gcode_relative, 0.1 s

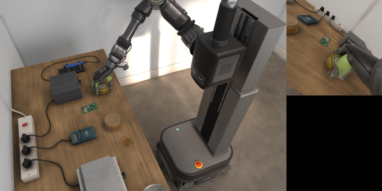R 530 -201 18, 5 19 -98, 100 3 6, 56, tips 11 12 112, 29 83 114, 4 85 114, -12 48 55, -26 46 51. Camera 650 653 885, -25 -63 -74, -93 37 0

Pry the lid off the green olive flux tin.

G91 G1 X0.4 Y0.0 Z1.4 A0.0 B0.0 C0.0 S58.3
M100 (thumb) -0.3 -1.4 -0.1
M100 (index) 0.4 1.2 -0.1
M100 (middle) -0.1 1.5 -0.1
